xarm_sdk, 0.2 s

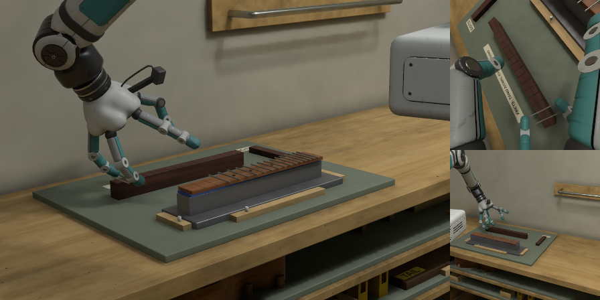R 713 -44 81, -15 -56 -81, 21 79 -58, 110, tips 0 -63 147, 113 -37 129, 37 51 147, -37 51 147, -113 -37 129. Base. Camera -119 904 415, 55 -79 -26, -82 -57 -2
arm.set_servo_cartesian([713.2, -44.2, 80.6, -144.5, 0.0, 164.9])
arm.set_gripper_position(590)
arm.move_thumb(0.0, -62.9, 146.8)
arm.move_index(113.0, -36.6, 128.9)
arm.move_middle(37.0, 50.8, 146.8)
arm.move_ring(-36.9, 50.8, 146.6)
arm.move_little(-112.8, -37.0, 128.7)
base.move(0.0, 0.0, 0.0)

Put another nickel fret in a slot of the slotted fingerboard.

arm.set_servo_cartesian([712.6, -43.8, 77.2, -146.4, -0.2, 164.9])
arm.set_gripper_position(526)
arm.move_thumb(0.0, -53.9, 146.8)
arm.move_index(108.9, -35.6, 132.9)
arm.move_middle(32.0, 43.8, 146.8)
arm.move_ring(-32.0, 43.8, 146.6)
arm.move_little(-109.8, -36.0, 131.8)
base.move(0.0, -0.1, 0.0)
